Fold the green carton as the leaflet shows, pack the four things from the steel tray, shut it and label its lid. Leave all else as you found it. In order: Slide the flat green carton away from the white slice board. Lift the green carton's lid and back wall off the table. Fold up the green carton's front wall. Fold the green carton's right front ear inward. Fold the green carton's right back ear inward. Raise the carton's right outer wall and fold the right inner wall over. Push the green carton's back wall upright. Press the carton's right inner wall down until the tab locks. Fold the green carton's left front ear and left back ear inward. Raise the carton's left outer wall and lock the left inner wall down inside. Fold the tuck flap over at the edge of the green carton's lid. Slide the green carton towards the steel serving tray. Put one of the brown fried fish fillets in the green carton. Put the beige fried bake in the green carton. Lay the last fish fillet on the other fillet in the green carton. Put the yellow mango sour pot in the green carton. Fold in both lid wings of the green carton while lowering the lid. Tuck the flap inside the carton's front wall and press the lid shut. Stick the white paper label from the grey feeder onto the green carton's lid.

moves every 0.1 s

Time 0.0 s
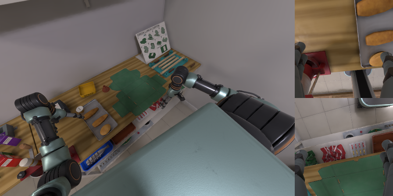C556 R541649345500600500416500446126t500425646i512574647m488574647e608596302 L386650305500600500584500554126t500575645i512426647m488426647e426618241 E468556

R500499499 L500499499
Rt500498499i500503499m500503499
Rt500490494i500510495m500510495
Rt500481487i500520488m500520488
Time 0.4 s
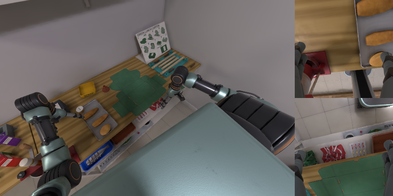C556 R541650345500600500416500446126t500420643i512579644m488579644e607596302 L386650305500600500584500554126t500575645i512426647m488426647e426618241 E468556

Rt500476482i500524484m500524484
Rt500481485i500520486m500520486
hold
Rt500496496
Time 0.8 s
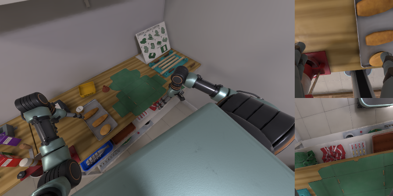C556 R541650345500600500416500446126t500398626i512601630m488601630e607596302 L386650305500600500584500554126t500575645i512426647m488426647e426618241 E468556

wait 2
Lt500502499i500498499m500498499
Lt500510494i500490495m500490495
Lt500519488i500480489m500480489
Lt500523483i500475484m500475484
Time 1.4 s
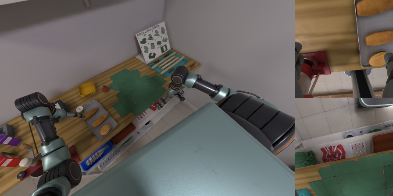C556 R541650345500600500416500446126t500398626i512602629m488602629e607596302 L386650305500600500584500554126t500584641i512417643m488417643e426618241 E468556

Lt500518485i500480486m500480486
Lt500511490
hold
hold
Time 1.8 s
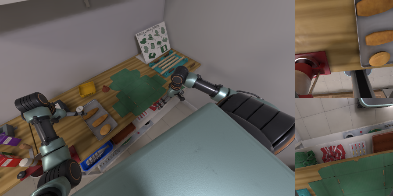C556 R541650345500600500416500446126t500398626i512602629m488602629e607596302 L386650305500600500584500554126t500602626i512398629m488398629e426618241 E468556

R500499499500501500500t500501501i500499501m500499501 L500500498501501500500t500499501i500501500m500501500
R498499502499507503500t500509508i500490506m500490506 L500499498503507500500t500491508i500510506m500510506
R496498506498513505500t500512510i500487508m500487508 L500499498506513500500t500488510i500513508m500513508
R495498509498516506500t500512510i500488508m500488508 L500499498507516501500t500488510i500513509m500513509
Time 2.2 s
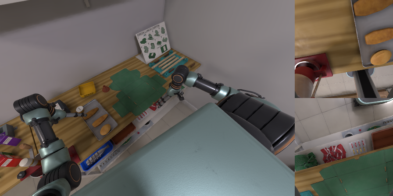C556 R540650347496600498411496454126t500405632i512594634m488594634e608594303 L386650305500600504589498546126t500596632i512406634m488406634e426619239 E468556

R495499510497516507500t500512509i500489507m500489507 L500500498507516501500t500487510i500511508m500511508
R495499509497516507500t500512508i500487508m500487508 L499499498507516501500t500488508i500512508m500512508
R495499509496516506500t500512508i500487508m500487508 L499499498507516502500t500487508i500514508m500514508
R494499509496516506500t500511506i500488507m500488507 L500500498507516502500t500487505i500514506m500514506
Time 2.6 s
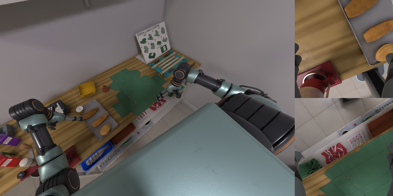C556 R537650351486599495404485477126t500419642i512581643m488581643e609592305 L386650305500599514597497523126t500581642i512419643m488419643e426621234 E468556

R494499508496516506500t500510504i500489504m500489504 L500499498507516502500i500513504m500513504
R495499509495516506500t500509502i500489502m500489502 L500499498508516503500t500493501i500511501m500511501
R495499509494516506500i500488501m500488501 L500499497508516503500i500513500m500513500
R494499509494516506500t500504500i500488500m500488500 L500500497507516504500t500498500i500512500m500512500
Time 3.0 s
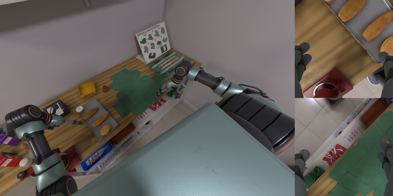C556 R535650356476597492403476502119t500430646i512566647m488566647e608592307 L386650304500597525600500500118t500570645i512435647m488435647e425623228 E468556

R494499508494515505500t500505500i500489500m500489500 L499500498507515504500t500495500i500512500m500512500
R494499509494515505500t500509500i500489500m500489500 L500500498507515504500t500489500i500512500m500512500
R495499508494514505500t500509500i500489500m500489500 L500499499507514504500t500489500i500512500m500512500
R497499505496510503500t500509500i500489500m500489500 L500499498505510503500t500490500i500512500m500512500
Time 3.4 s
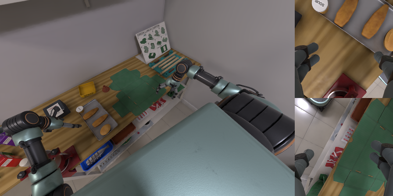C556 R532649360467594489408470525097t500439646i512553647m488553647e606594308 L386650304501594534597507478094t500561646i512450647m488450647e424625221 E468556

R499499500t500508500i500489500m500489500 Lt500491500i500512500m500512500
Rt500508500i500489500m500489500 Lt500491500i500512500m500512500
Rt500509500i500489500m500489500 Lt500490500i500512500m500512500
Rt500509500i500488500m500488500 Lt500490500i500512500m500512500
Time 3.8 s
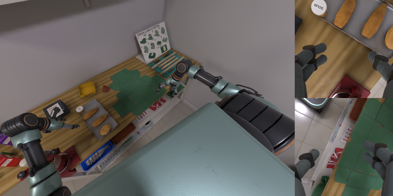C556 R532650360466593489409470529075t500448646i512540647m488540647e605594308 L386650304501593536596509475070t500550646i512464647m488464647e424625220 E468556

Rt500510500i500488500m500488500 Lt500490500i500505500m500505500
R500498498t500510500i500495500m500495500 Lt500490500i500505500m500505500
R501498497t500509500i500495500m500495500 L499499498t500488500
Rt500511499 Lt500488500
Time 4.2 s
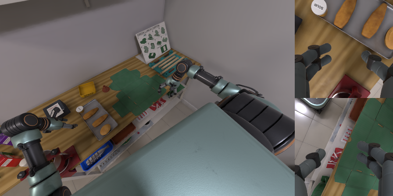C556 R532649360466593489409470528054t500460646i512531647m488531647e606594308 L386650304501593536596508475051t500538646i512471647m488471647e424625220 E468556

Ri500499499m500499499 Lt500497499i500504499m500504499
Rt500507498i500493498m500493498 Lt500490498i500509498m500509498
Rt500503500i500499500m500499500 Lt500497500i500502500m500502500
R500496499t500504500i500497500m500497500 L500497499t500491498i500504499m500504499
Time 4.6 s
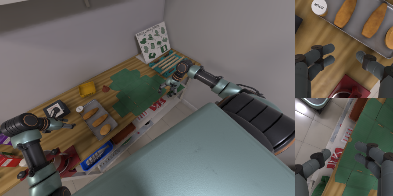C556 R532649360466593489409470528041t500468645i512526646m488526646e606593308 L386650304501593536596508475035t500528645i512477645m488477645e423625220 E468556

R500491499t500511498i500493499m500493499e499494500 L500492499t500501501i500495501m500495501e501493501
R500487499t500502500i500499500m500499500e498490500 L500487498e501488500
R500489498i500503501m500503501e498491499 L500489498e501488500
R500495498 L500495498
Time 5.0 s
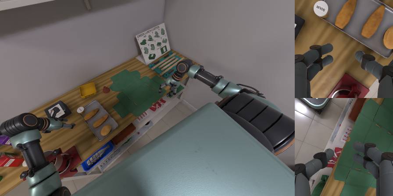C556 R532649360466593489409470528034t500473645i512524646m488524646e606593308 L386649304501593536596509475039t500529645i512473646m488473646e423625220 E468556

hold
hold
hold
hold
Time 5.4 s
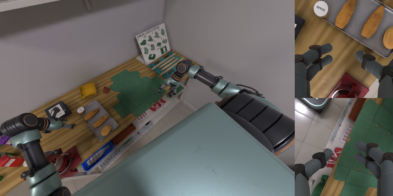C556 R532649360466593489409470528039t500471645i512528647m488528647e606594307 L386650304501593536596508475040t500529645i512472646m488472646e423625220 E468556

B500499500
B501493502
B503484504
B506474507
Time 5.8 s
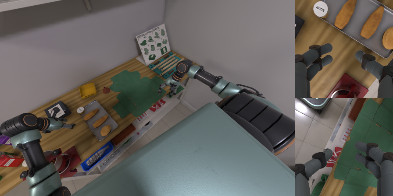C556 R532649360466594489409470528039t500471645i512528647m488528647e607594309 L386650305501593536596508475040t500529645i512472646m488472646e425625221 E468556

B508464509
B509454512
B511446514
B512441516
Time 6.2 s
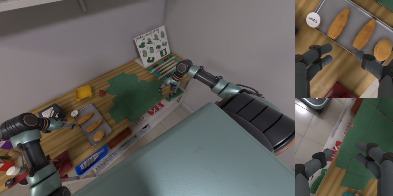C556 R532649360466593489409470528039t500471645i512528647m488528647e606594308 L386650304501593536596508475040t500529645i512472646m488472646e424625220 E468556

B513437517
B514434517
B515431518
B515430519
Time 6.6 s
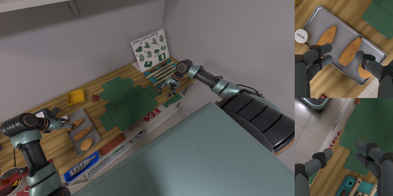C556 R532649360466593489409470528039t500471645i512528647m488528647e606594309 L386650304501593536596508475040t500529645i512472646m488472646e424625221 E468556

B513434518
B513436517
B512442515
B511446514
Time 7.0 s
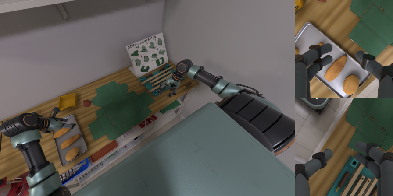C556 R531649359466593489409470528039t500471645i512528647m488528647e605594307 L385649304501593536596509475040t500529645i512472646m488472646e423625220 E468556

B509454512
B508463510
B506473507
B504482505
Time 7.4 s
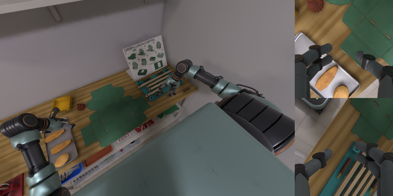C556 R531650359466593489409470529039t500471645i512528647m488528647e605594307 L385649303501594535596509475040t500529645i512472646m488472646e422625219 E468556

B501492502
hold
hold
hold
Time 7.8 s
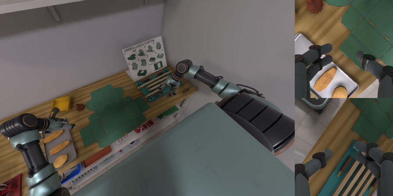C556 R532649360466593489409470528039t500471645i512528647m488528647e606594308 L386650304501593536596508475040t500529645i512472646m488472646e423625220 E468556

R501499500
hold
hold
hold
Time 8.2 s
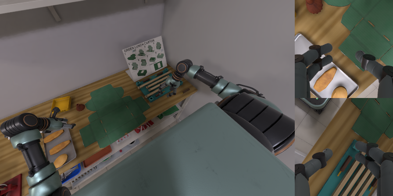C556 R532649360466593489409470528039t500471645i512528647m488528647e606594307 L386650304501593536596508475040t500529645i512472646m488472646e423625220 E468556

hold
E501500
E517503
E545508
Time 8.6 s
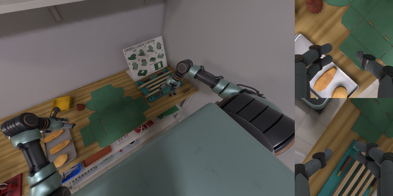C556 R533649359466593490409470530039t500471645i512528647m488528647e607593307 L387650306501593536596508474040t500529645i512472646m488472646e423625221 E468556

E578514
E601518
E605518
E588515
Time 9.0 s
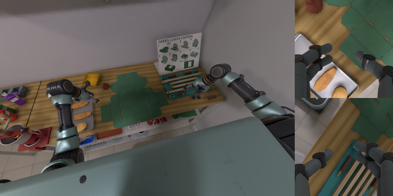C560 R576648341464593502426470560039t500471645i512528647m488528647e626592266 L419649343514593533581508441040t500529645i512472646m488472646e424624251 E489560

E557510
hold
hold
hold
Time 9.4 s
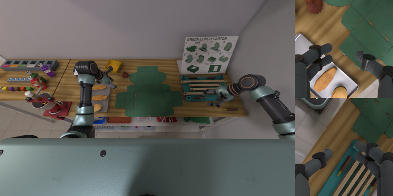C562 R595648326465593509439470573039t500471645i512528647m488528647e630592242 L442648357520593529568508427040t500529645i512472646m488472646e429623266 E500562

hold
hold
hold
R488506514500506502500 L502508504503507499500
R476514530500513504500 L505516509505515498500
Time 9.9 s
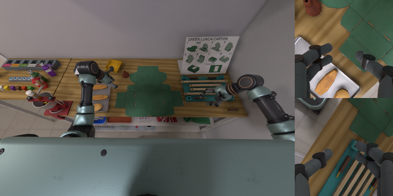C562 R592650330464593511444469577039t500471645i512528647m488528647e626596243 L443650359523593530562510423040t500529645i512472646m488472646e428623267 E501562

R468517539500516506500 L506521511506518498500
R468517539500516506500 L506521512507518498500
R469517538500515506500 L507520511507518498500
R471517536500515506500 L507519510508518498500
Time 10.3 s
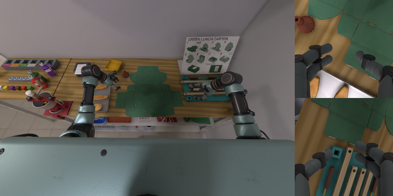C562 R580657346459589519465466587039t500471645i512528647m488528647e606614254 L447659364533589531540516410040t500529645i512472646m488472646e428623267 E501562

R471517537500515506500 L507519510509517498500
R470517537500516506500 L507520510509517498500
R470517538500515507500 L507520511509517499500
R471517537500515507500 L506521512509516499500
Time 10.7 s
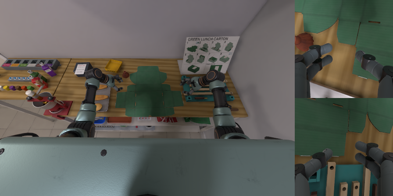C562 R567665362455585527489464593039t500471645i512528647m488528647e589620265 L450668369543584533518528405040t500529645i512472646m488472646e429622270 E501562

R472517537499514507500 L505527519507512499500
R474517535499513507500 L502532525505507499500
R481522534500510505500 L501523518
R490529531500505503500 L501509506
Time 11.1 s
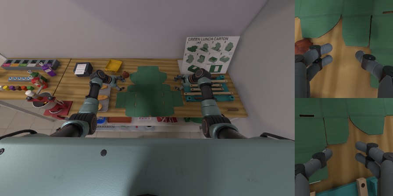C562 R557674377453582533507466594039t500471645i512528647m488528647e578618276 L451679377547582533509533406040t500529645i512472646m488472646e430618278 E501562

R496522521
R499508508501501500500
hold
hold
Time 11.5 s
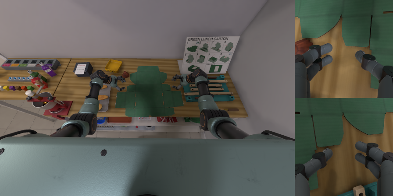C562 R556678381453581534508466594039t500471645i512528647m488528647e575614284 L451679377547582533509533406040t500529645i512472646m488472646e431618279 E501562

R500499498
hold
L500499500
L500499500
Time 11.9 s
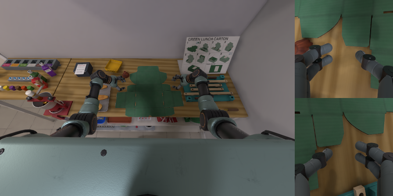C562 R556678381453581534508466594039t500471645i512528647m488528647e575615283 L451679377547582533509533406040t500529645i512472646m488472646e431618279 E501562

hold
hold
R501506499 L501505499
R501513499 L502512499
R500516499 L502516499
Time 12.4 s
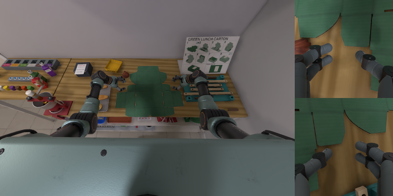C562 R557681381453581534508466594039t500471645i512528647m488528647e575614284 L452681377547582533510533406040t500529645i512472646m488472646e431617280 E501562

R500514498 L502515499
R500508498 L501509498
hold
Rt500497502
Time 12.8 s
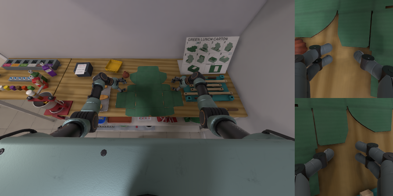C562 R557684382453581534508465593037t500474644i512528647m488528647e575613287 L452685378547581534510533406037t500526644i512472646m488472646e432617282 E501562

R501504500t500496502 Lt500505501
Rt500495502 L499504500
Lt500506502
Rt500495502 Lt500506502
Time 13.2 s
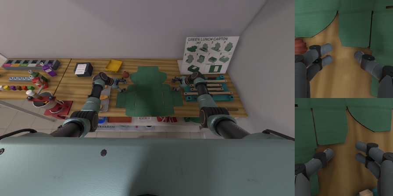C562 R557684382453581534508466594038t500473645i512528647m488528647e575613287 L452684378548581533510533406038t500527645i512472646m488472646e432616282 E501562

R500504498t500494502 L500504498t500506502
R497503495 L503503495t500506502
R494502490t500493502 L506502490t500507502
R493502483499500500500 L507501484t500508502
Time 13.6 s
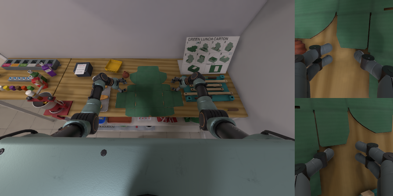C562 R556684379453581534508466594037t500473645i512528647m488528647e575614284 L454684375547582534510533406038t500527645i512472646m488472646e432618279 E501562

R495502477498499500500 L505501479499501500500t500509502
R498502472498499500500t500491501 L503502475498501500500
R499503468497499500500 L501503472497501500500
R500503464t500491501 L500503468t500508501
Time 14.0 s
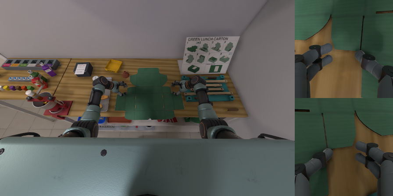C562 R555684369453582531507469595039t500472645i512528647m488528647e575620274 L455684366548582531508531405039t500528646i512472646m488472646e432622271 E501562

R500503462498500501500 L500503467
R500503463 L500503467
R499502466 L500503469
R499502472t500492501 L500503474
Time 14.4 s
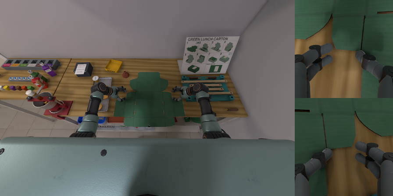C562 R555684356452582530508469595040t500471646i512528647m488528647e578625261 L455684355547582531509531405040t500529645i512472646m488472646e430626259 E501562

R500503478 L500503480t500508501
R500503487 L500502488
hold
Lt500507502
hold
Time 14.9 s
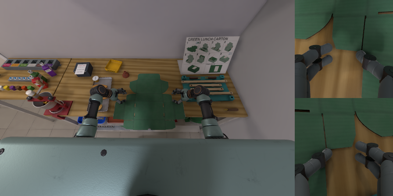C562 R555684352452582530508470595040t500471645i512528647m488528647e579626255 L455684351548582531508530405041t500530646i512472646m488472646e430627255 E501562

R499501497 L500501498
R498492496 L498493500
R494484495500501503500t500489501i500504500m500504500 L495484502t500499500i500504500m500504500
R483485488501503508500t500487500i500513500m500513500 L493481506501499497500t500493499i500505500m500505500
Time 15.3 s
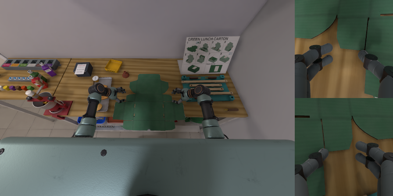C562 R553680351450581531510470595050t500462646i512529647m488529647e579626254 L453680352548582530509530405042t500533647i512474646m488474646e429626254 E501562

R472494479501506513500t500486499i500519499m500519499 L492487507501498494500
R466499474502507516500t500491499 L492491508501497492500t500493499i500505500m500505500
R465501473502507517500 L491492509502497492500t500494499i500505500m500505500
R466502474502507517500 L492493509502497493500t500494500
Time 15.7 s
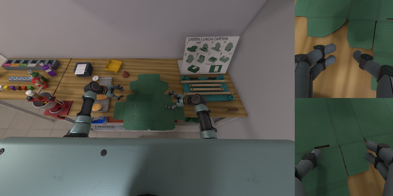C562 R539680341437568538525472593078t500451645i512546646m488546646e576628242 L450676356555576534516531406028t500524645i512479646m488479646e423625257 E501562

R466502474502507517500i500502500m500502500 L493493510501497493500t500495500i500505500m500505500
R466502474502507516500 L494494510501497492500t500495500i500505500m500505500
R467502474502507516500 L494494510502497492500t500495500
R466502474502507517500 L495496510501497493500t500495500i500505500m500505500
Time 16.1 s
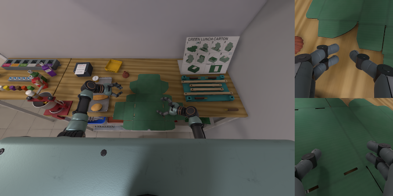C562 R525680330427550546541478588079t500451645i512547646m488547646e569628228 L448674361562569538523530407017t500518645i512484646m488484646e420623260 E501562

R466501474502507516500 L496497510501497493500t500495500i500505500m500505500
R466503474501507516500 L497497511502497493500t500495500i500505500m500505500
R468506476501506515500 L498499511501497493500t500495500i500505500m500505500
R480511485501504510500 L500500511501497493500t500495500i500505500m500505500
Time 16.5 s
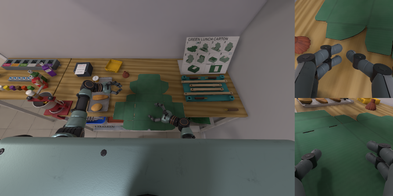C562 R511682320423533554553487584079t500451645i512547646m488547646e558626219 L447673366567562541530529409005t500512646i512490647m488490647e419622264 E501562

R491515492502502505500 L501501512501497492500t500495500i500505500m500505500
R499510497505500502500 L502502512502497492500t500495500i500505500m500505500
R501503497510499500500 L503503513502497493500t500499500i500501500m500501500
R501500496515499500500 L503503513501497493500t500493497i500505498m500505498
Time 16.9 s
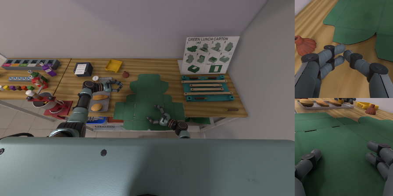C562 R510685319422525558554480582079t500451645i512547646m488547646e557627219 L447675372571553546537527411000t500508645i512494647m488494647e420620269 E501562

R500500495518500499500 L502503513501497493500t500485492i500512494m500512494
R501501495519500499500 L502504513501497493500t500477487i500518491m500518491
R501501495519500499500 L503504513501497493500t500481489
R501501496520500499500 L503504513501497493500t500488493i500510495m500510495
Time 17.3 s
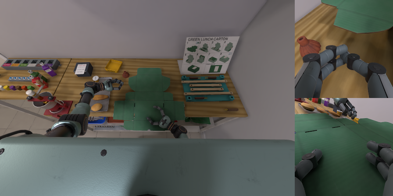C562 R510684318422508562555461574078t500452645i512547646m488547646e558627221 L448676378575545549543524413000t500502643i512498645m488498645e422616278 E501562

R501501496519500498500 L505503512501497493500t500495497i500504498m500504498
R501501498512500498500 L517503507t500501500i500499500m500499500
Rt500498500 L530503502t500502501i500498501m500498501
R501501500502500499500 L538503499
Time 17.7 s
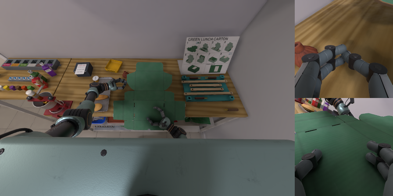C562 R510684317422500563555451568079t500452645i512547646m488547646e558628224 L457678380576540551546522414000t500504644i512496646m488496646e426614283 E501562

Rt500498501 L538502499t500501500
L538503500
L535504499
L523502500
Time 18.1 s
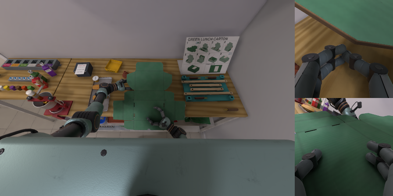C562 R510684317422499563555450567079t500451646i512547646m488547646e558628224 L472680381576541551546522414000t500505644i512496646m488496646e434617282 E501562

Rt500498500 L508500500
R500501500 Li500501500m500501500
Rm500501501
Lt500499501
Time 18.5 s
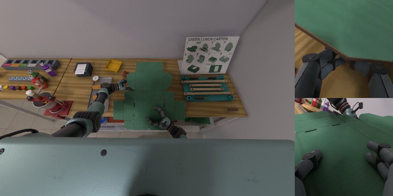C562 R510684317422499563555450567079t500452646i512547646m488548647e558628224 L472680381576541551546522414000t500505644i512496646m488496646e435617282 E501562

R500501500499500498500 L500499499
R500501502493500498500t500498499 L500498499501501500500t500499500
R500502503486500499500m500500499 Lt500499500i500501500m500501500
R500503504482500499500 L500497499501501501500
